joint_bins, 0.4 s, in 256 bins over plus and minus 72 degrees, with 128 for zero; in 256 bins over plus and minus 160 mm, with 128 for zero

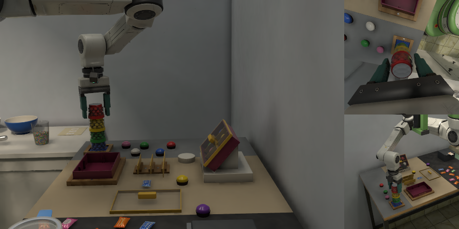R joints -10 92 -113 113 -97 68 -170, 498 337 135, 0 0 -100, -92 -40 0, 66. Torso joints 545. Base. Camera 763 -892 403, -1 97 -22, 100 0 -3

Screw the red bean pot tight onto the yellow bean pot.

128 128 128 128 128 128 128 66 128 128 128 128
